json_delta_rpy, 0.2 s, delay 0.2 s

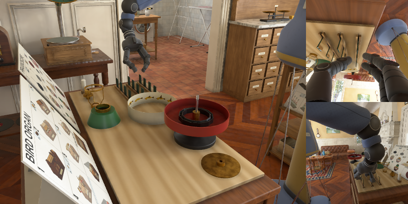R 720 -484 103, -7 68 -73, -99 -11 -1, 28, tips 0 -26 177, 15 25 178, -15 24 178. Camera 1069 731 493, -30 -86 -42, -94 33 0

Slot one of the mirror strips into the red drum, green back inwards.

{"arm": {"position": {"x": -0.2, "y": 0.4, "z": -17.1}, "grip": 0.09, "thumb": {"thumb_x": 0.0, "thumb_y": 5.0, "thumb_z": -2.0}, "index": {"index_x": 0.0, "index_y": -3.2, "index_z": -1.0}, "middle": {"middle_x": 0.0, "middle_y": -3.2, "middle_z": -1.0}}}
